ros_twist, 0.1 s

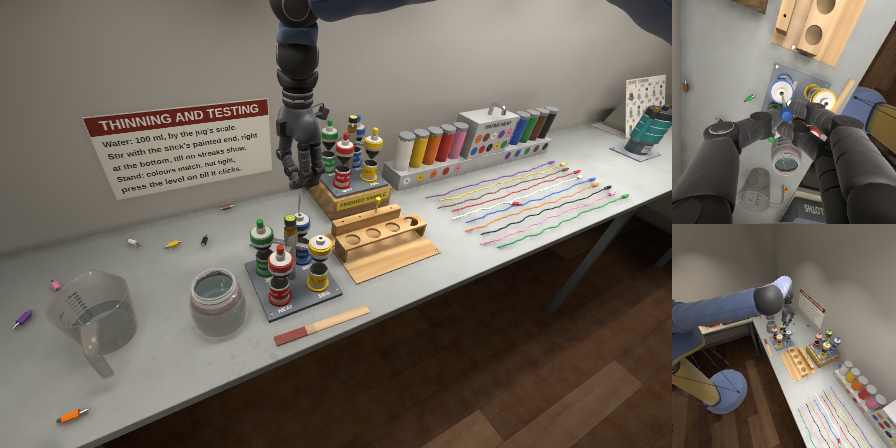R 798 -370 278, 1 0 -100, -100 1 -1, 0, tips 0 -13 175, 15 15 178, -15 1 174. Base. Camera 280 45 695, 53 -57 -63, -69 -72 7

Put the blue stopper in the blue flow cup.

twist: {linear: {x: 0.032, y: -0.027, z: -0.010}, angular: {x: -0.02, y: 0.28, z: 0.00}}
gripper: {position: 0.000}
thumb: {thumb_x: 0.000, thumb_y: 0.000, thumb_z: 0.000}
index: {index_x: 0.000, index_y: 0.000, index_z: 0.000}
middle: {middle_x: 0.000, middle_y: 0.000, middle_z: 0.000}
cmd_vel: {linear: {x: 0.000, y: 0.000}, angular: {z: 0.00}}
